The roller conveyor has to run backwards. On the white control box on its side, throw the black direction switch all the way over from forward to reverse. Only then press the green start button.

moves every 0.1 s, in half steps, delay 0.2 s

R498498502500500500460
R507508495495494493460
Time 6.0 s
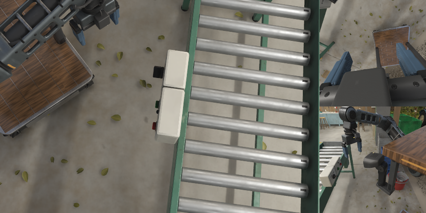C573 R474718364500600500420500439094e405684314

R524526487485486482460
R533538477479482477500
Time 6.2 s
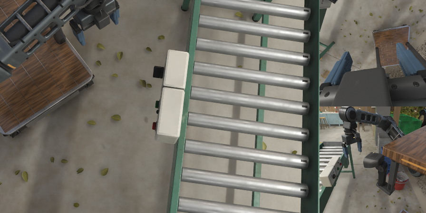C573 R474719364500600500421500439094e405684314

R535542475478480475500
R532542471478480475465
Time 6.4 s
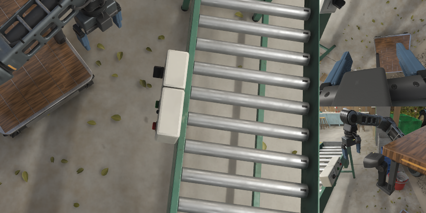C573 R478723362508599493425502434090e405685313

R532544469478478473500
R530546470478478473500
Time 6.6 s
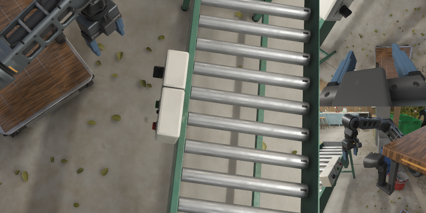C573 R482728359518597487430503428072e405688311

R528548468478480475500e477534481
R528546468478480475500e473534482
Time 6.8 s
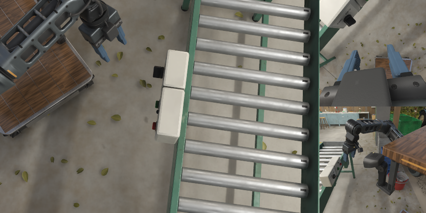C573 R485733356529594480437503423054e403691309

R528546468478478475500e473544480
R524548470478478475500e471548480
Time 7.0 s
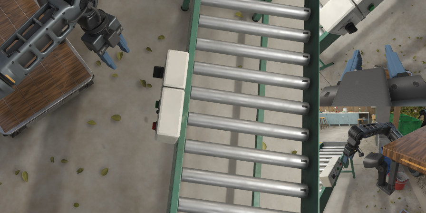C573 R488738352539589475443502418051e401695307

R523546475478480475500
R521544475478480473500
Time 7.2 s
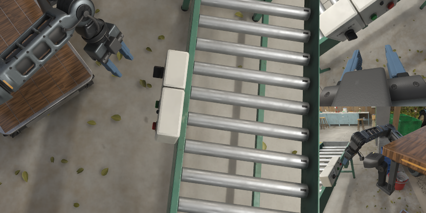C573 R492744348549583472450500413051e398700305

R521542479478480473500
R520542481478478475500
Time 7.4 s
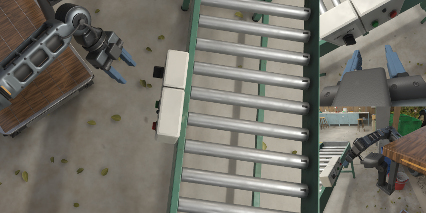C573 R494749346558575470457498410051e395705303

R518540487478480475500
R515536492478480473500e471564492
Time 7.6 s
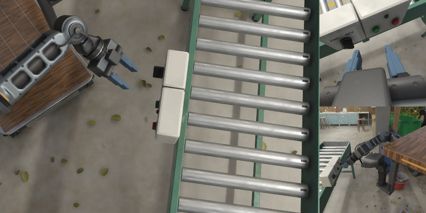C573 R497754343568567469463494407051e392712301

R514534498478480473500
R513530504478480473500
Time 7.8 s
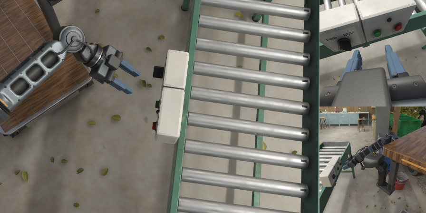C573 R499759342576557469470490405051e389719300

R512528511478480473500
R509522519476482473500
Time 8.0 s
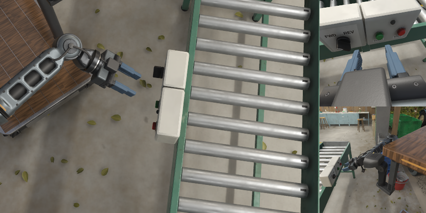C573 R500763342583547471476485404051e386726299

R508518527476482473500e481578509
R507514535478482473500e484576512
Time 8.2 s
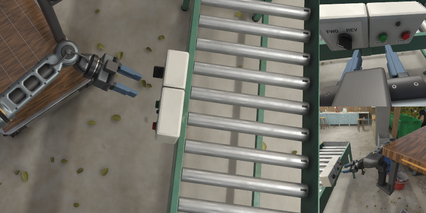C573 R502766343590536474481479404051e383735299

R504510544478484473500e490576516
R504504556476484471500e497580521
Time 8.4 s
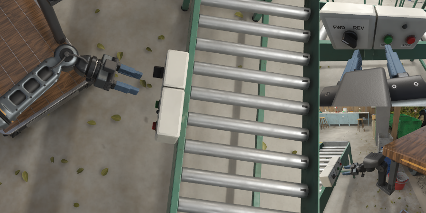C573 R503768346594525477485472405051e381743300

R501498564476484471500e501576524
R499496551483488478500e502554518
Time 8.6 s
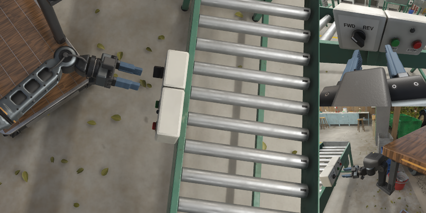C573 R503770351597514482487465407051e380752302

R499496524
hold
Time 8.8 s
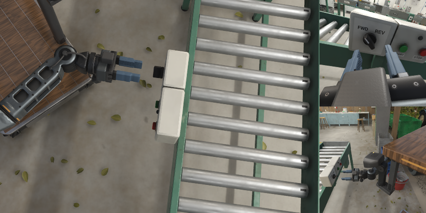C573 R503770358599503486489459410051e380760304

hold
hold
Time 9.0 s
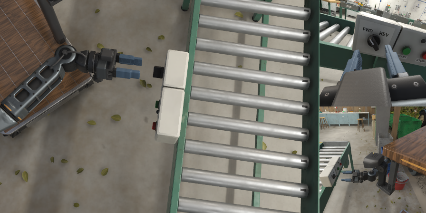C573 R503770359599500487489458410051e381763305

hold
hold
R498494502
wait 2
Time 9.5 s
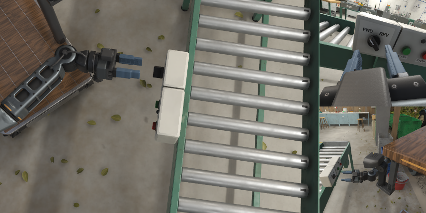C573 R503770359599500488489458410051e381763305

R504498499498500500480
R523498495484502502500
